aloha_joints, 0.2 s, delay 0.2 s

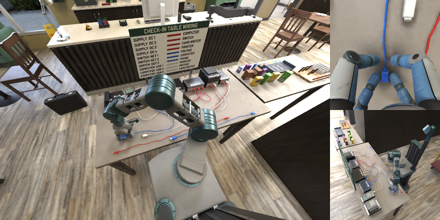R joints 38 -102 40 91 -1 48 -70, 377 294 23, 0 2 -100, -71 71 1, 37, tips 0 -28 157, 28 0 157, 0 28 158, -28 0 157. Torso joints 577. Base. Head -17 54. Camera 10 141 719, 56 -17 -81, -30 -95 0
[0.665, -1.789, 0.695, 1.594, -0.015, 0.839, -1.223, 0.23, 0.000, -0.028, 0.157, 0.028, 0.000, 0.157, 0.000, 0.028, 0.158, -0.028, 0.000, 0.157, 0.577, 0.000, 0.000, 0.000, -0.301, 0.941]

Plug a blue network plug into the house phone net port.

[0.668, -1.795, 0.701, 1.602, -0.012, 0.821, -1.227, 0.22, 0.000, -0.029, 0.157, 0.028, 0.000, 0.157, 0.000, 0.025, 0.158, -0.025, 0.000, 0.158, 0.577, 0.000, 0.000, 0.000, -0.300, 0.941]
